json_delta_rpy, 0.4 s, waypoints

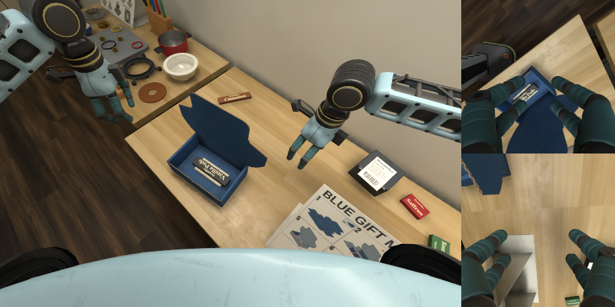R 387 -210 231, -2 2 -100, 67 -74 -3, 76, tips 19 -46 131, 19 46 131, -19 46 131, -19 -46 131. L 460 271 316, 0 0 -100, 99 14 0, 32, tips 18 24 131, 19 -24 131, -19 -23 132, -19 24 132. Base. Head 0 60. Camera 120 0 694, 49 0 -87, -1 -100 0

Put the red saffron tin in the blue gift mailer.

{"right": {"position": {"x": -30.3, "y": -164.6, "z": -23.4}, "rotation": {"roll": -0.9, "pitch": -0.4, "yaw": -5.6}, "thumb": {"thumb_x": 0.1, "thumb_y": -0.6, "thumb_z": -0.2}, "index": {"index_x": 0.0, "index_y": -0.3, "index_z": 0.2}, "middle": {"middle_x": 0.0, "middle_y": 0.1, "middle_z": -0.1}, "ring": {"ring_x": 0.0, "ring_y": -0.7, "ring_z": 0.0}}, "left": {"position": {"x": -0.6, "y": -0.5, "z": 0.4}, "index": {"index_x": 0.0, "index_y": 0.2, "index_z": -0.1}, "middle": {"middle_x": 0.0, "middle_y": -0.1, "middle_z": -0.1}, "ring": {"ring_x": 0.0, "ring_y": 0.1, "ring_z": -0.1}}, "base": {"forward": 0.0, "left": -0.1, "turn_left": 0.0}}
